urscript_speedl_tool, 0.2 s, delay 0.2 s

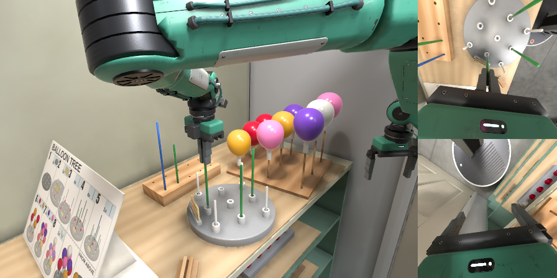R 535 447 709, 0 100 0, -100 0 -1, 110. L -27 342 661, 0 100 -1, 67 -1 -74, 6. Base. Camera 569, -2 39 92, 100 5 0

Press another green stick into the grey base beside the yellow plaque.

speedl(in_tool([0.000, 0.000, 0.000, 0.00, 0.00, 0.00]), a=5) # right
rq_move(0) # right
speedl(in_tool([-0.005, -0.005, 0.016, 0.00, -0.04, 0.00]), a=5) # left
rq_move(255) # left
set_base([0.000, 0.000, 0.00])
